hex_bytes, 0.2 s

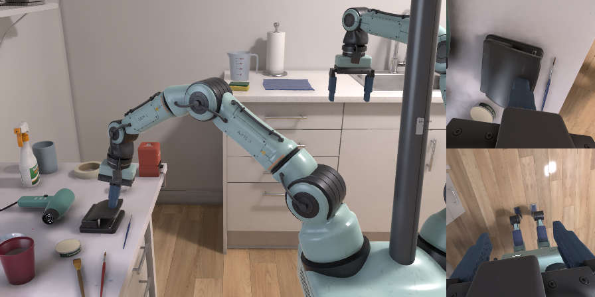R 376 329 1274, 0 100 0, 100 0 -2, 94. L -321 601 1121, -22 98 0, 98 22 -2, 0. Camera 670, 0 36 93, 100 0 0

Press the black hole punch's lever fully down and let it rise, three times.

8008008008008008000007FF80D849800800800FFF
